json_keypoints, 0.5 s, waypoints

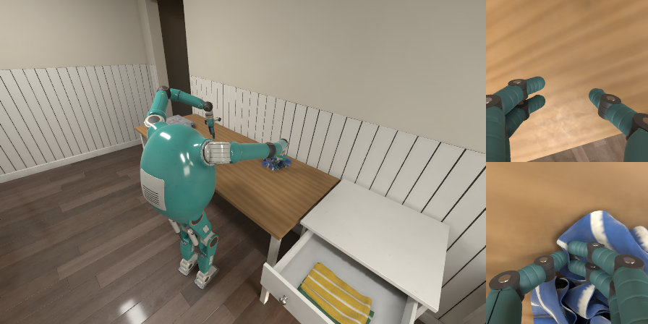R 646 -310 815, 18 8 -98, -10 99 6, 0, tips 0 -8 142, 12 9 143, -12 8 144. L 476 202 1006, 18 -1 -98, -63 -77 -11, 49, tips 0 34 145, 12 -32 147, -12 -33 147. Base. Camera -637 -774 1666, 73 45 -52, 55 -83 5
{"right": {"points": [625.0, -319.6, 933.2, 647.3, -320.4, 814.9, 645.3, -300.5, 816.1], "thumb": [0.0, -8.3, 141.7], "index": [11.5, 9.3, 143.4], "middle": [-11.5, 8.2, 143.9]}, "left": {"points": [454.8, 203.6, 1123.8, 454.5, 176.0, 1002.0, 498.3, 228.8, 1009.5], "thumb": [0.0, 33.6, 145.4], "index": [11.5, -32.4, 146.9], "middle": [-11.5, -32.5, 146.7]}, "base": [0.0, 0.0, 0.000]}

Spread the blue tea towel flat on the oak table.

{"right": {"points": [624.4, -317.8, 940.5, 646.7, -319.8, 822.2, 644.6, -299.9, 823.1], "thumb": [0.0, -2.6, 140.2], "index": [11.5, 2.3, 143.0], "middle": [-11.5, 2.0, 143.0]}, "left": {"points": [454.6, 203.6, 1125.8, 454.2, 176.0, 1003.9, 498.2, 229.0, 1011.5], "thumb": [0.0, 33.9, 145.5], "index": [11.5, -32.3, 146.9], "middle": [-11.5, -33.5, 146.7]}}
